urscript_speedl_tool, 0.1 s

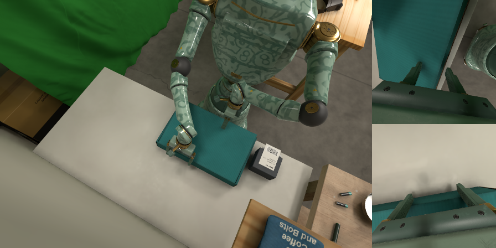R -14 1015 257, -16 94 -29, -89 -1 45, 108. L 221 975 427, -15 94 -30, 42 33 84, 59. Base. Camera 1864, 2 92 39, 100 -2 0

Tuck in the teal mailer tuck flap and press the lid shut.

speedl(in_tool([0.000, 0.000, 0.000, 0.00, 0.00, 0.00]), a=5) # right
rq_move(4) # right
speedl(in_tool([0.008, 0.008, 0.001, -0.27, 0.03, 0.01]), a=5) # left
rq_move(119) # left
set_base([0.000, 0.000, 0.00])
